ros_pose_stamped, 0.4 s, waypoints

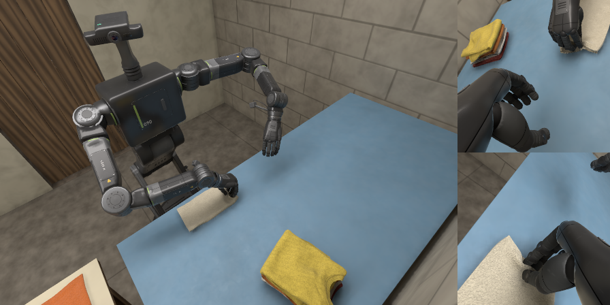R 380 100 819, 0 -1 -100, 11 99 -1, 2, tips 15 34 125, 21 50 126, 4 51 126, -13 47 122, -28 49 109. L 394 333 931, -7 -6 -100, -60 80 0, 46, tips 15 -16 124, 21 -77 125, 4 -78 125, -13 -77 122, -27 -80 109. Base. Camera 956 -283 1712, -59 42 -69, 65 75 -9
right_pose: {position: {x: 0.3797, y: 0.1004, z: 0.8190}, orientation: {x: -0.054, y: -0.999, z: 0.003, w: 0.000}}
right_gripper: {position: 0.0022}
right_thumb: {thumb_x: 0.0148, thumb_y: 0.0336, thumb_z: 0.1249}
right_index: {index_x: 0.0214, index_y: 0.0502, index_z: 0.1256}
right_middle: {middle_x: 0.0041, middle_y: 0.0513, middle_z: 0.1258}
right_ring: {ring_x: -0.0128, ring_y: 0.0473, ring_z: 0.1219}
right_little: {little_x: -0.0279, little_y: 0.0493, little_z: 0.1094}
left_pose: {position: {x: 0.3943, y: 0.3334, z: 0.9312}, orientation: {x: 0.318, y: -0.947, z: 0.015, w: 0.043}}
left_gripper: {position: 0.0462}
left_thumb: {thumb_x: 0.0150, thumb_y: -0.0162, thumb_z: 0.1244}
left_index: {index_x: 0.0210, index_y: -0.0771, index_z: 0.1249}
left_middle: {middle_x: 0.0036, middle_y: -0.0777, middle_z: 0.1249}
left_ring: {ring_x: -0.0129, ring_y: -0.0775, ring_z: 0.1219}
left_little: {little_x: -0.0274, little_y: -0.0798, little_z: 0.1093}
base: {forward: 0.0000, left: 0.0000, turn_left: 0.000}

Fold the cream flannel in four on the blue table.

right_pose: {position: {x: 0.3797, y: 0.1001, z: 0.8211}, orientation: {x: -0.055, y: -0.998, z: -0.004, w: 0.001}}
right_gripper: {position: 0.0000}
right_thumb: {thumb_x: 0.0167, thumb_y: 0.0523, thumb_z: 0.1188}
right_index: {index_x: 0.0204, index_y: 0.0405, index_z: 0.1216}
right_middle: {middle_x: 0.0047, middle_y: 0.0465, middle_z: 0.1229}
right_ring: {ring_x: -0.0126, ring_y: 0.0473, ring_z: 0.1220}
right_little: {little_x: -0.0277, little_y: 0.0494, little_z: 0.1094}
left_pose: {position: {x: 0.3957, y: 0.3339, z: 0.9313}, orientation: {x: 0.318, y: -0.947, z: 0.014, w: 0.043}}
left_gripper: {position: 0.0458}
left_thumb: {thumb_x: 0.0153, thumb_y: -0.0156, thumb_z: 0.1246}
left_little: {little_x: -0.0276, little_y: -0.0801, little_z: 0.1088}
base: {forward: -0.0003, left: -0.0002, turn_left: 0.000}
